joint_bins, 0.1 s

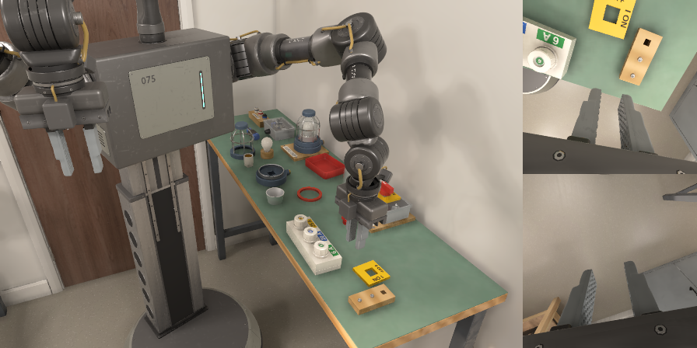R joints 154 37 -128 115 -77 46 5, 421 -310 1299, 0 0 -100, 48 88 0, 32. L joints 107 12 -127 81 -60 22 59, 598 162 1012, -1 0 -100, 98 -19 -1, 21. Torso joints 813. Base. Camera 1007 -431 1585, -68 54 -50, 63 77 -2

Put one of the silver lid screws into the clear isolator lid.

128 128 128 128 128 128 128 75 117 122 129 108 126 128 126 48 128 128 128 128
